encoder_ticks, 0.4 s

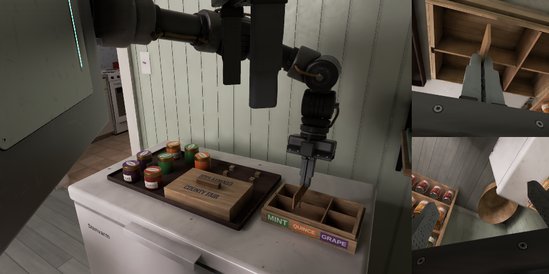R joints 124 3 -83 127 -74 32 -140, 317 -17 418, 0 0 -100, 0 100 0, 110. L joints 83 31 -110 65 -68 17 -8, 570 316 91, -15 -15 -98, 74 -67 -1, 2. Torso joints 880. Camera 250 -279 459, 9 93 -34, 99 -11 -4
3456,2087,1101,3491,1201,2406,455,110,2993,2405,798,2783,1272,2237,1962,2,880

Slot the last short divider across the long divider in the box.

3456,2087,1100,3490,1201,2406,453,110,2950,2382,787,2727,1307,2237,1939,0,880
